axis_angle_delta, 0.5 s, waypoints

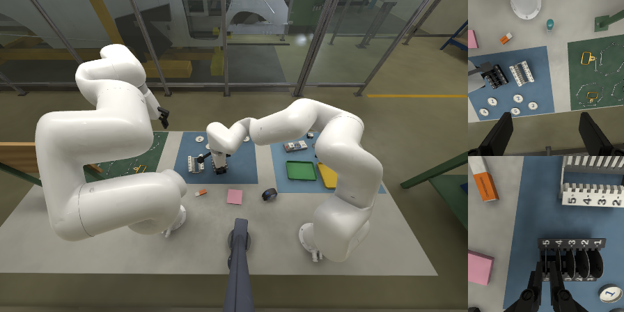R 338 145 79, 0 0 -100, 93 38 0, 11. L 350 411 332, 0 0 -100, 0 100 0, 89. Camera -89 10 795, 57 8 -82, 14 -99 0

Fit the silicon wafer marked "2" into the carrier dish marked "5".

right position: 0.0 0.0 -0.1; rotation: -0.31 -0.66 0.69 0.3; gripper: 0.0
